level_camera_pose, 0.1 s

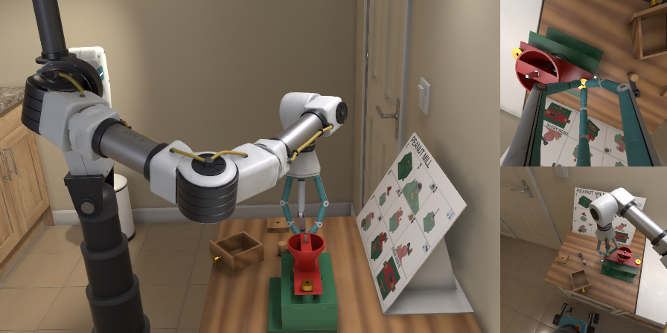R 87 647 1080, -1 99 -17, 17 16 97, 8, tips 0 -12 200, 9 5 199, -8 5 199. Camera 779, -2 40 92, 100 6 0
R522662520499599483517516597008t500500500i500500500m500500500

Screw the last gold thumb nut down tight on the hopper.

R522664520499599483541516590013i501501500m495503503
